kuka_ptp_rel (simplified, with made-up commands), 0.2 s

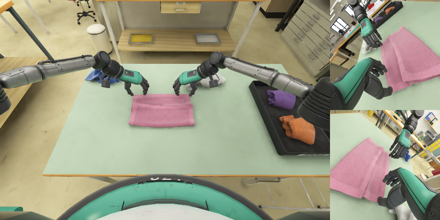R joints 66 33 -84 66 110 -52 -65, 531 -95 843, -1 3 -100, 14 99 3, 46, tips 15 17 124, 21 77 125, 4 77 125, -13 78 122, -28 80 109. L joints 75 37 -100 66 126 -47 -73, 534 134 843, 0 -3 -100, -16 99 -3, 46, tips 15 -16 124, 21 -78 125, 4 -77 125, -13 -78 122, -28 -80 110. Torso joints 327. Base. Head 0 54. Camera 93 0 1371, 54 0 -84, 0 -100 0

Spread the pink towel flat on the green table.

R: PTP_REL {A1 -0.17, A2 -3.04, A3 1.25, A4 -5.69, A5 1.95, A6 -4.34, A7 -7.40}
R: GRIP(46.2)
L: PTP_REL {A1 0.15, A2 -2.77, A3 -0.47, A4 -4.89, A5 2.96, A6 -4.18, A7 -6.66}
